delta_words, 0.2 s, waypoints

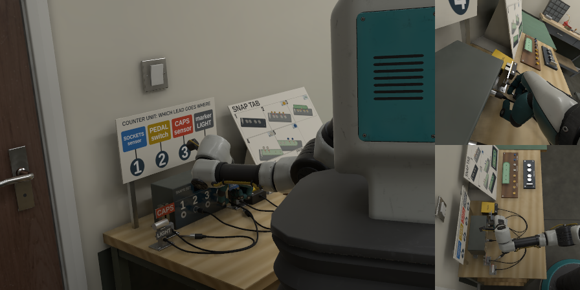R 2 510 1377, -17 97 19, 73 -1 68, 6, tips 18 32 106, 18 62 108, 6 43 73, -10 40 65, -21 39 58. Base. Camera 540, -2 24 97, 100 7 0

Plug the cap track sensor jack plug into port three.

R right 2 up 11 near 4 tipaway 0 close 1t500500500i500500501m500500502r500500501l500500501 B500500500
